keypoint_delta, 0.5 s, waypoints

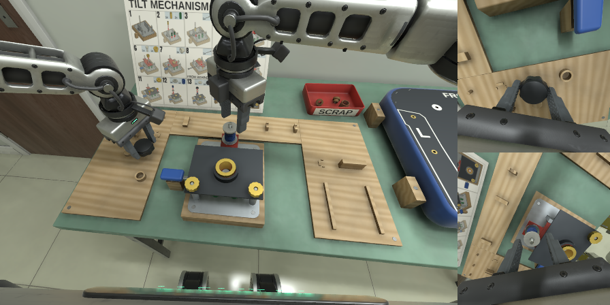R 11 316 310, 0 100 0, 59 0 -81, 45. L -223 422 316, 0 100 0, -49 0 -87, 51. Base. Head 2 55. Camera 467, 0 82 57, 100 0 0

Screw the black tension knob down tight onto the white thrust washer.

R666497484 L648394497516500503483500496 E501500
